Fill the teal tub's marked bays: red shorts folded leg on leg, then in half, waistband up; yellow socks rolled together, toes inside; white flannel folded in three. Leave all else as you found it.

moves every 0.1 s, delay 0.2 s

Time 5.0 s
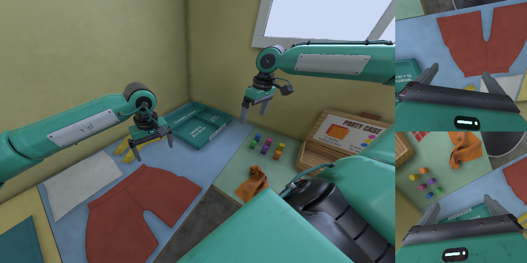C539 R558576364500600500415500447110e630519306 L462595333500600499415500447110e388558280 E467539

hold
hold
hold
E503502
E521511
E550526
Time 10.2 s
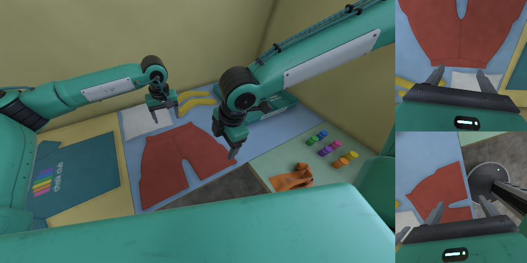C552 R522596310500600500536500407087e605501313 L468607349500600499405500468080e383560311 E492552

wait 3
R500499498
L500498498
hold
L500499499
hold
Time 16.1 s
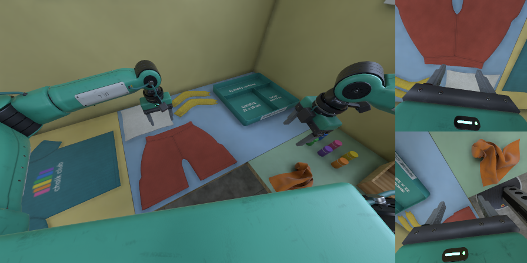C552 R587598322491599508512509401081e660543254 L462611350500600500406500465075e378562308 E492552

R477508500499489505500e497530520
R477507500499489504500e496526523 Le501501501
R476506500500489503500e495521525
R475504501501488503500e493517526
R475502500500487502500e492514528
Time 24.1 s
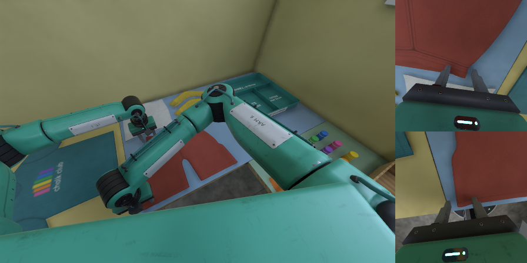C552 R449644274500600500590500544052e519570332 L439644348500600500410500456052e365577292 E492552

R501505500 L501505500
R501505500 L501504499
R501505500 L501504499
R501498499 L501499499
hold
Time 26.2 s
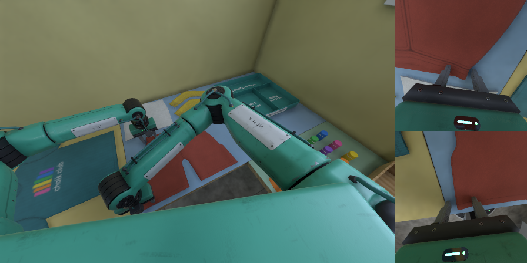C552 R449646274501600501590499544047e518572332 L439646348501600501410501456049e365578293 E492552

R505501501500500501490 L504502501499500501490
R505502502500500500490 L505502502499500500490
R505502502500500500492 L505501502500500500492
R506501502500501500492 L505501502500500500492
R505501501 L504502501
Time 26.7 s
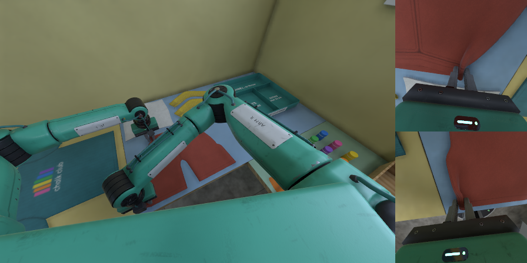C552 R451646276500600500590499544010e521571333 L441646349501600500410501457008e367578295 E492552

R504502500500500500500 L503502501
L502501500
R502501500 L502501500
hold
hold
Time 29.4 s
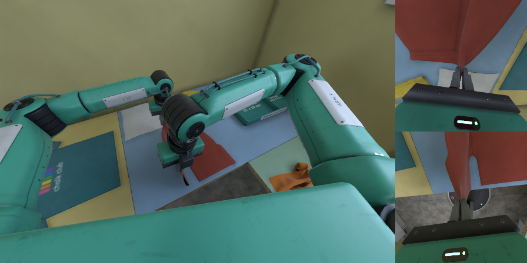C552 R487601292484598492589518543003e575553342 L460624358484598492411482457006e390568314 E492552

R513498506499500501500 L507498503500500501500
R506499502 L503498501500500501500
R502499500
L500499499
hold
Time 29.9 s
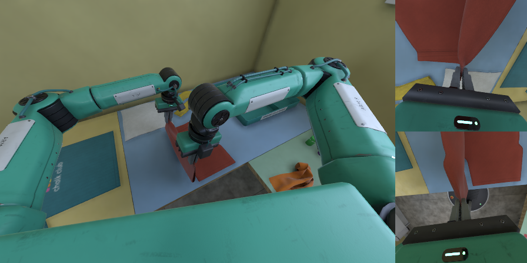C552 R496600297481598490588522543003e591554338 L465623361480598491412478457006e396567317 E492552

hold
hold
R499499498
L499500499
R499500499
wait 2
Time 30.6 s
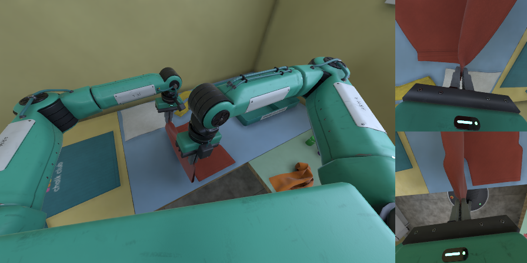C552 R496599297481598491588521543003e591554338 L465623361480598491412478457006e396567317 E492552

hold
hold
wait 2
R506499502499500501500 L503499500499500501500
R514500505499500502500 L507499502499500502500
R523502509499500503500 L512499505499500503500e517491508
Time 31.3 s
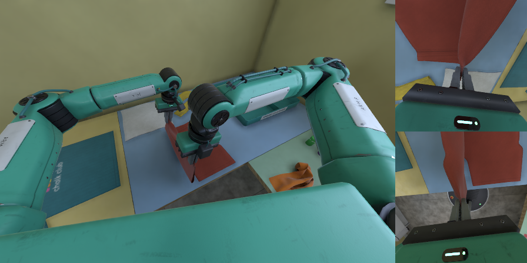C552 R496600297481598490588521543003e591554338 L465624361480598491412478457006e396567317 E492552

R528503512498500503500 L514500506499500503500e523485511
R530505513498500504500 L516501506498500504500e525489510
R528508513498500504500 L515502506498500504500
R527510513498500504500 L514503506498500504500
R527510513498500504500 L513503506498500504500e526496507
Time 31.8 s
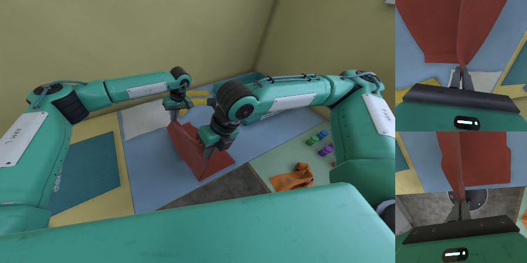C552 R511602304474596487586529542003e616560326 L473624364473596487414471458006e408562322 E492552

R526512512498500504500 L513504506498500504500e528491507
R525515511498500505500 L513505506498500505500e531494507
R523518511498500505500 L512507505498500505500
R521520511498500505500 L511508505498500505500
R519522509498500504500 L509510504498500504500
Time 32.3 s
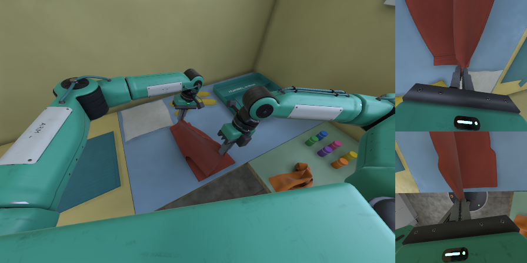C552 R524610311466593484583538541003e633565312 L479628368466592483417462459006e420560325 E492552

R517524508497500504500 L508512503498501504500
R514526506497500505500 L507512503498501505500e527504501
R512529506498500505500 L506513503498500505500e529501501
R510530505498500505500 L505513502498500505500e529506501
R508529504497500506500 L504513501498500506500e528512499
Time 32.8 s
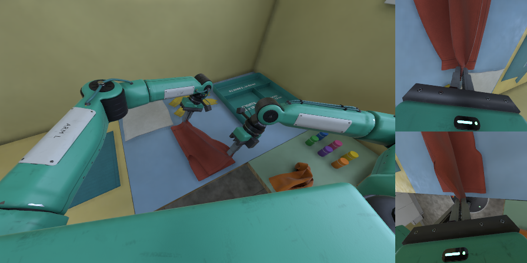C552 R535624316458588479579547539003e644570297 L485634370458588479421453462006e434563327 E492552

R506528502497501505500 L503513501498500505500e526512498
R504525501498501504500 L501511500498500504500e520510497
R502520500499500503500 L500508499499500503500
R500514500499500502500 L500506499499500502500
R500506500
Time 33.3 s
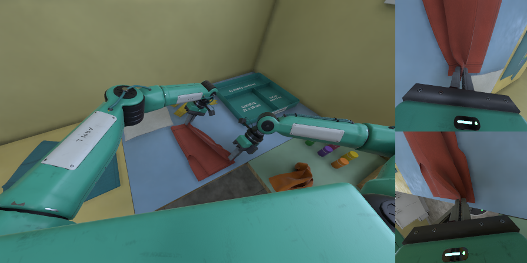C552 R539641318449583475574556536003e647575290 L486642371449583475426444464006e447568326 E492552

R500501499 L499500499
hold
hold
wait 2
R498499499500500501500 L498499499
hold
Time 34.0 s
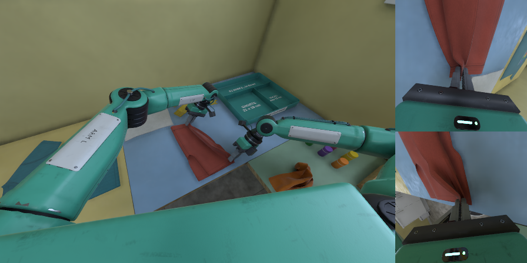C552 R539643318449582475574557536003e647576290 L487643371449582475426443464006e449569325 E492552

hold
R499499499
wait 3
R497493498501500499500 L497496498
R493485496501500498500 L495493497501500499500
R489477493501500497500e496492510 L493489495502500497500
R486472492502499496500 L492487494502500497500
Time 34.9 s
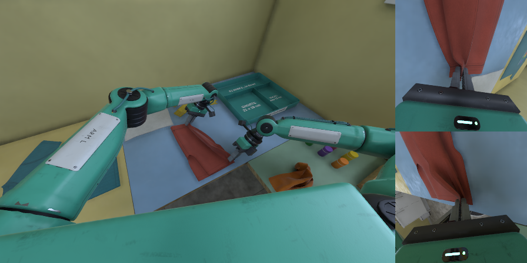C552 R538641318449582476574557536003e646575291 L486642371449582475426443464006e446567326 E492552

R484471491502499496500 L490487494502500497500
R483473490502500496500 L490487495502500496500
R481474489502500496500 L490488494502500496500
R479475488502500496500 L489488493502500496500
R478477488502500497500 L487488493501500496500
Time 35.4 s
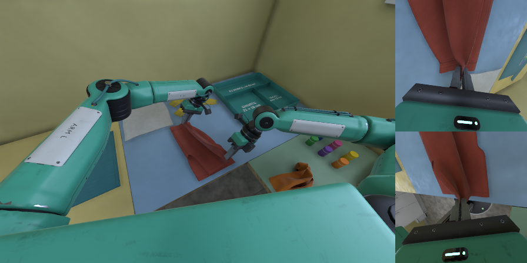C552 R530626314455587478578550538003e642572300 L481635369454586478423449462006e433561327 E492552

R476478487502500497500 L485489492501500496500
R475480487502500496500 L484489491502500496500
R474481487502500496500 L484489491502500496500
R473483485501499497500 L484491491502500497500
R473486485501500497500e464491530 L483493491501500497500
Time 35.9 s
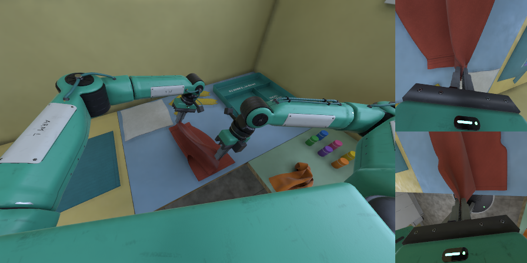C552 R517614307461590482581543539003e628570315 L474629365461590482419457461006e418556325 E492552

R472490485502500497500 L483495491501500497500
R470494484502500497500 L483497491501500497500
R469496483 L484498491
R471497485500500500500 L485500492
R483500490499500503500 L492501495499500503500
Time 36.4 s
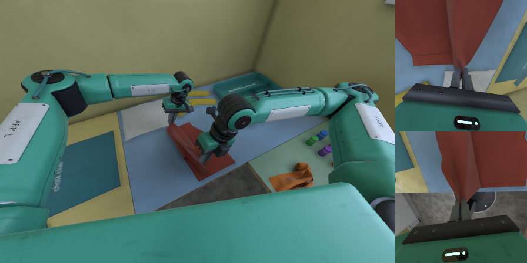C552 R503609300466593484583537541003e611566329 L466627361466593484417462460006e408554322 E492552

R497502497497500506500 L500502499497500505500
R514504505497500507500 L509502503497500506500
R525506511497500506500 L514502505497500506500
R528507513497500505500 L515502506497500506500e534498509
R528509512497500505500 L515503506498500506500e536493508
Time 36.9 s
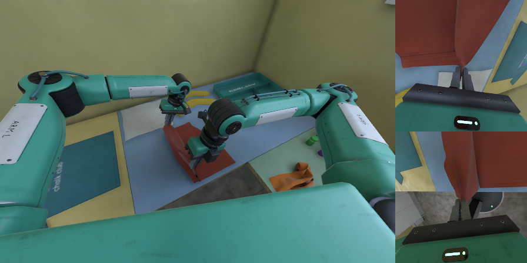C552 R497609297461590481581544540003e608570330 L464628360461590481419456461006e409554323 E492552

R527511512498500505500 L514503506498500506500e534498506
R525513512497500506500 L513505506497500506500e536501505
R522517511497500506500 L512507506497500506500e535502503
R520520510497500506500 L511508506498500506500e533506502
R518523509497500506500 L510509504498500506500
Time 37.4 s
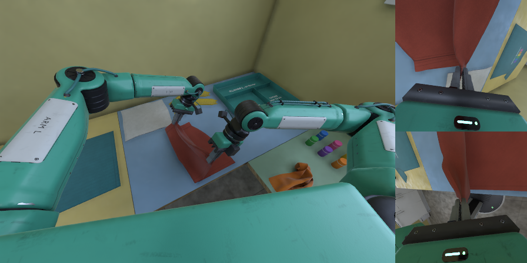C552 R513615305451584476576554537003e632574311 L472631364450583476425445464006e427553326 E492552

R516525508497500506500 L508511503497500506500
R515527507498500505500 L507512503498500505500
R513528507498500504500 L506512503499501504500
R511527505499500503500 L505511502499501503500
R508524503499500502500 L504509501499500502500
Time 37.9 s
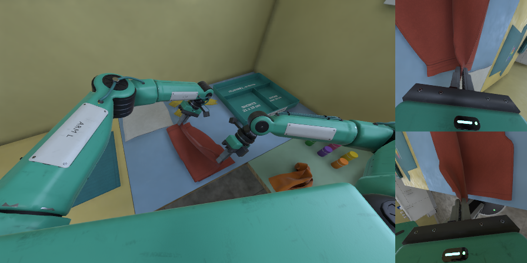C552 R524631310442576472568565534003e643579295 L478638367441575472432434467006e445561326 E492552

R505519502499500501500 L502507500
R503513502500500501500 L501505500500500501500
R501506500
hold
hold
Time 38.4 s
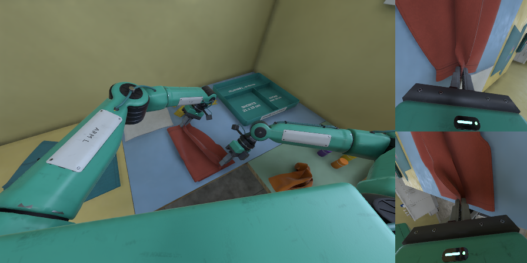C552 R528642312439574470566568533003e644581292 L480642368438573471434432468006e450565325 E492552

hold
hold
R502499501500501498500 L501500500501500497500
R505499503501501496500 L503500501501500494500
R506499503 L503499501501500496500
R506499502501500499515 L503499501501500499508
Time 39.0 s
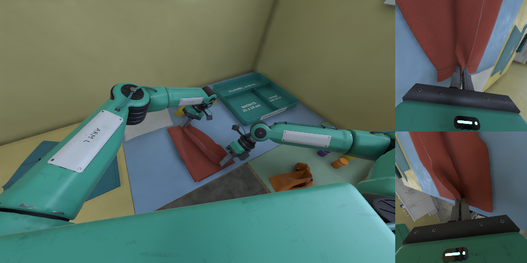C552 R528642313440574471567567532003e644581292 L480643368439574471433433468006e450565326 E492552

R504498501500500499511 L503497500
R501497500500500500513 L501496499500500500512
R500496500 L500496499
R501496500 L501496500
R503496501 L503496501
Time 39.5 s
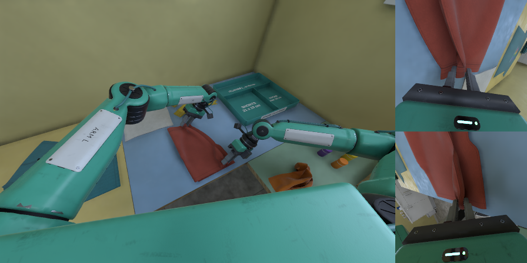C552 R531642314442576472569565533027e645580291 L482642369442576472431436467026e450564326 E492552

R505497502 L505497501
R509498504 L508498503
R513498506500500499500e505492496 L511498505500500499500
R517498508502500496500 L514498505502500496500
R518497509504500493500 L515496506504500493500
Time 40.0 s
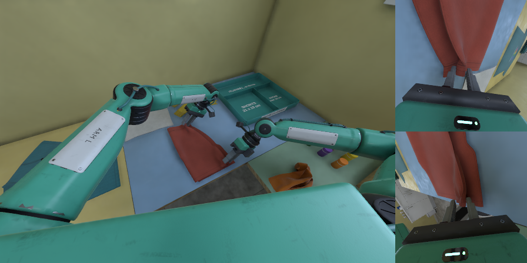C552 R534641316442576472569565533027e647578289 L485641371442576472431436467026e453565325 E492552

R518493508504500491500 L515492505505500491500
R517489508505500490500 L514489503505500490500
R513485507506500489500 L510485502506500489500
R509482506506500488500 L506482501506500488500
R505482505506500488500 L503481499505500489500
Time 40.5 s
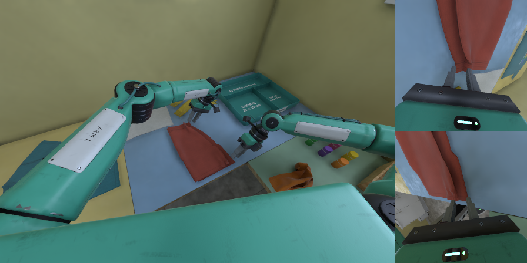C552 R544637321452585477576553536027e649572287 L493637374453585477423447463026e454562325 E492552

R503484504505499490500 L501482498505500490500
R501490501503500494500 L500489497503500494500
L500496498
R500499499 L501499499500500499500
hold
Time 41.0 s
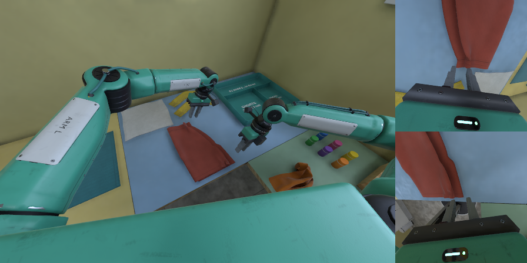C552 R548629323469594485585535541027e648570291 L495629374469594485415465459026e441554327 E492552

hold
hold
hold
R499498502500503499505 L497499498501496500504
R499497504499507498500 L494499497501492499500
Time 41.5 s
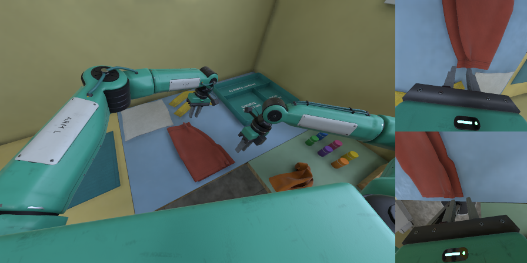C552 R548629323469594485585535540027e648570291 L496629374470594485415466459026e440554327 E492552

R500496507499512497500 L491499497502488498500
R500495510499516496504 L490500497503484497500
R500494511499517495500 L490499497503483497500
R500494511499517495504 L489499497503483498500e485497499
R500494511499517496500 L490499496503483498500
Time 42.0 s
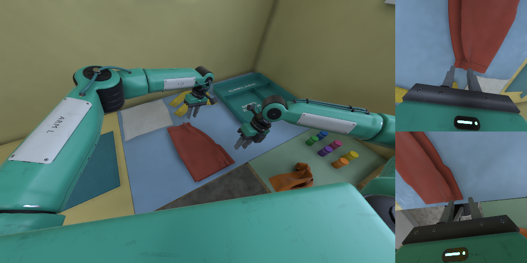C552 R548628327470595489592532525036e647569292 L493629373475595483423470444030e434554327 E492552

R500494510499517496504 L491499496503483497504
R500494510499517496500e497496507 L491499497503482497500
R500494511499517496503 L490499498503482497504
R501495511499517496500 L491499497503483497500
R501495511499517495504 L492499497503483498500
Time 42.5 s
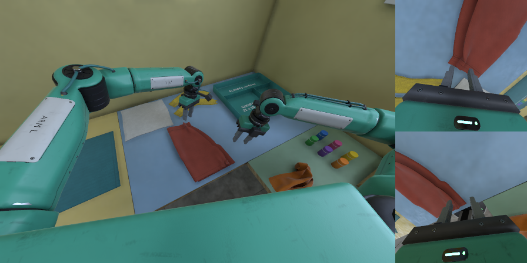C552 R548625333475597495597524492044e645568295 L488629372485597482445476420034e424552326 E492552

R500494511499517495500 L492499497502483498500
R500494511499517496504 L492499498501483498504
R500494511499517496500 L492501497500483499500
R500494510499517496504 L493503497500483500500
R500495510499517496500 L492504497500483500500
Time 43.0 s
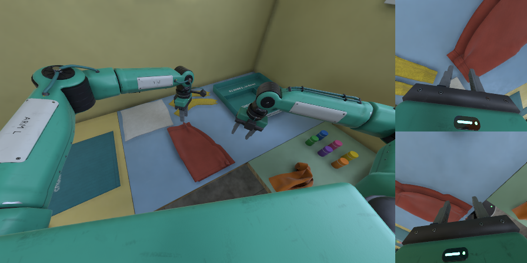C552 R549622340483598500590516460055e642568300 L483629371495598482474482405039e415552324 E492552

R500494511499517496503 L493505498499482500503
R500494511499516495500 L493506498499482500500
R501494511499516495504 L493508498499483500500
R500494510499517496500e491496511 L493509497500483500500
R500494510499517496503e491495511 L494509498500483499503
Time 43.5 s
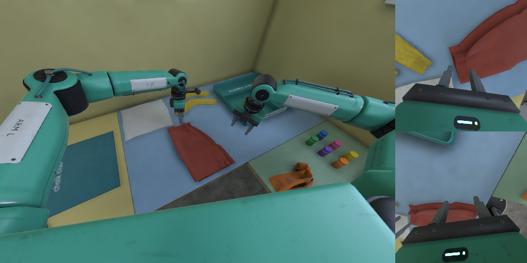C552 R550619347492600501572507431066e637567306 L479632370502598481510481402042e409554323 E492552

R500495510499516496500 L495508498499484499500
R500496509499514496500 L495508498499486500500e496503499
R500496506499510497500 L496506498500489500500
R500497504499507498500 L497503498500492500500
R500498502500504499500 L498501499500496500500
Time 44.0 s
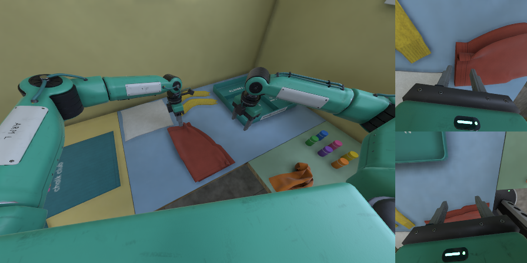C552 R550618353499600500549501413069e634565311 L477638370508598481538479410045e405556321 E492552

R499498500501501500505 L500500499500499500504
L500499499
R500499499500500500500 L499499499500500500497
R500499499500500500497 L499499499
hold
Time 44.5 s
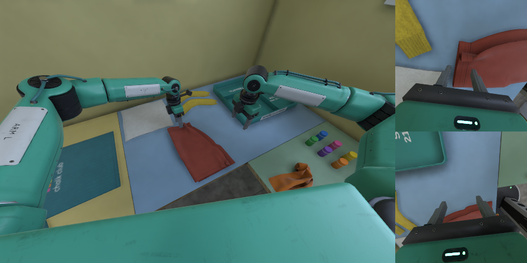C552 R550617354500600500544500410074e633565311 L476639370509598481543479412049e404557321 E492552

hold
hold
L500500499
L499502499
L499503498
L499504498
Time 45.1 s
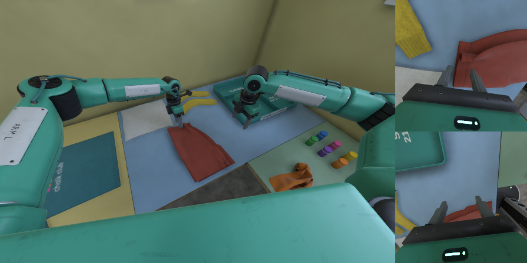C552 R551617354500600500544500410071e633565311 L476639370509598481543479412046e404557321 E492552

L499505498
L499505498
L500505498501501499500
L500505498
L499504498
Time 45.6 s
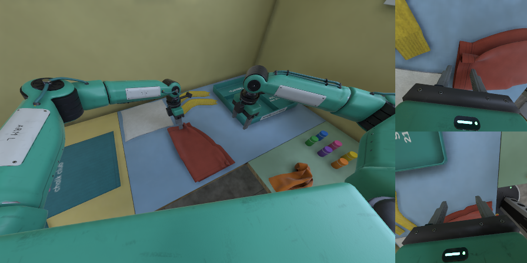C552 R551617354500600500544500410071e633565311 L476642369509598481543479412046e404558321 E492552

L499504499
L499505499
L499505498
L499505498
L499499499
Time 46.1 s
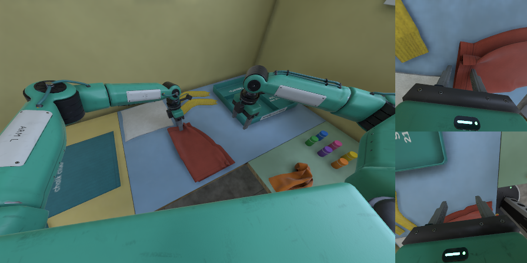C552 R551617354500600500544500410071e633565311 L476645369509598481542479412046e404560321 E492552

hold
hold
hold
hold
hold
hold
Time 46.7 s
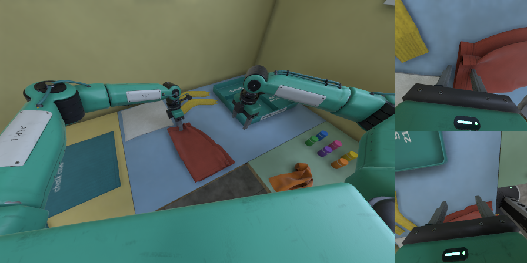C552 R551617354500600500544500410071e633566311 L476645369509598481542479412046e404560321 E492552

L500501498
L500502498
L500503498
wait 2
L500503497500500500488
L501503496
L502503494499500499479
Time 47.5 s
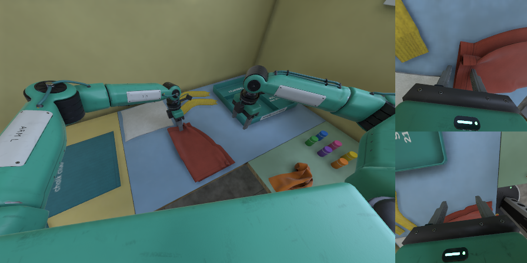C552 R551617354500600500544500410071e633566311 L476646369509598483543481412044e404560321 E492552

L503502493
L502501493499500500490
L502502494499500500490
L501502494500500500493
L501502494500500500493
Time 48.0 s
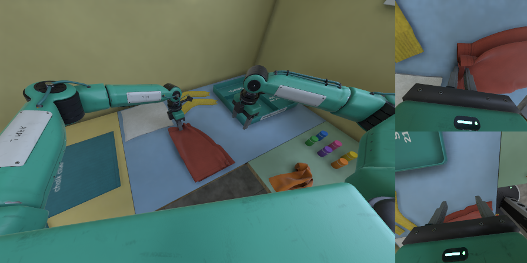C552 R551617354500600500544500410071e633566311 L477646367509598482543480412015e404560321 E492552

L501502494500500500494
L501502496500500500494
L500502497500500500494
hold
hold
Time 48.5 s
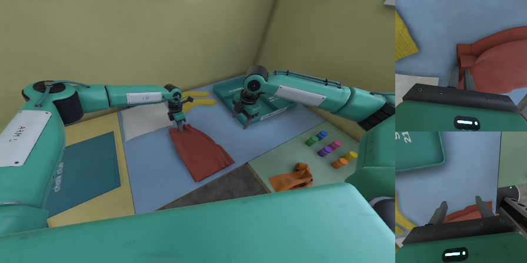C552 R551617354500600500544500410071e633566311 L478646365509598482543480412012e404560321 E492552

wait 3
L500496497
L501489496501501500500
L502480494502501501500
L503473491502500502500
L504472489504500502500
L506474487506500503500
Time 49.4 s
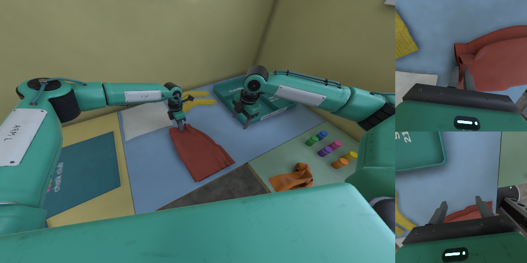C552 R551617354500600500544500410071e633565311 L479642364508598483542481411012e403557320 E492552

L508476485507500504500
L509478483508500504500
L510482481508500504500
L511485479508500504500
L512488478509500504500
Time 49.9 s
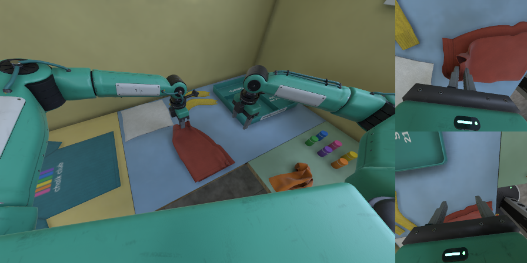C552 R551617354500600500544500410071e633565311 L483628357502600495543495410012e402545319 E492552

L512490478509499504500e514480501
L512492476509499504500
L513494476509499505500
L513496476509499505500
L513498476510499504500
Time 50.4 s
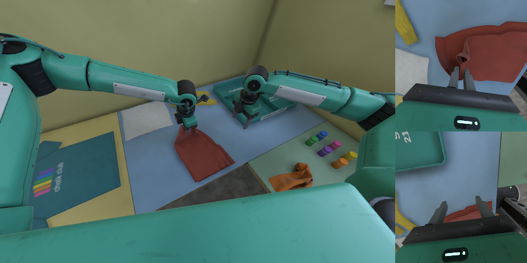C552 R551617354500600500544500410071e633566311 L489622345494599512544513411012e407534319 E492552

L512500476510500504500
L512503475509500504500
L512506476509499504500
L512507477509499504500
L512508477509499504500
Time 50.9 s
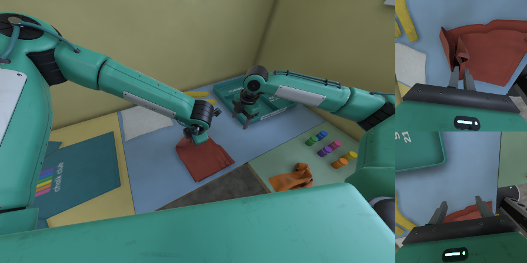C552 R551617354500600500544500410071e633566312 L496622332486594530543533416012e421528321 E492552

L512510477509499504500
L512512478509499504500e544505501
L511514479509499504500
L510516481508500504500e537518501
L509518482508500503500e527534504
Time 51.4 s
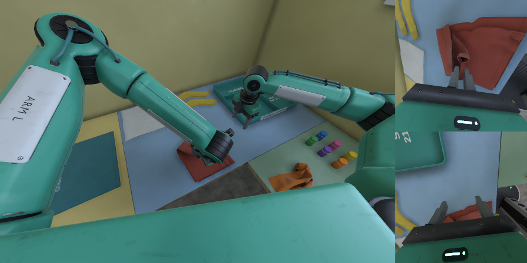C552 R550617354500600500544500410071e633566312 L503628320478586546541550424012e443529323 E492552

L507519485506499502500e518541505
L505519488505500502500e513539504
L504515492503500502500e511527501
L503510494502500501500
L501505496
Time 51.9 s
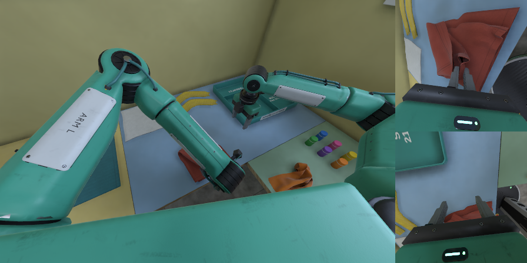C552 R550618354500600500544500410071e633566312 L508639311473578557538563432012e459548324 E492552

hold
hold
hold
hold
L500498500501500500514
L500496500501499500516
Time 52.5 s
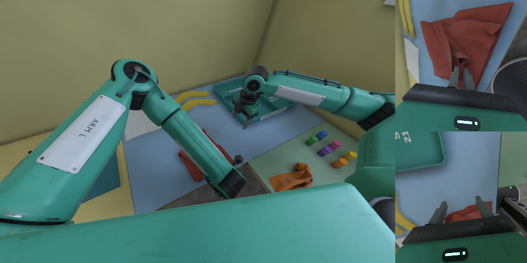C552 R550617354500600500544500410071e633566312 L508641310472577558538564433012e460549324 E492552

L500496499
L500497498
L500497497
L501496497
hold
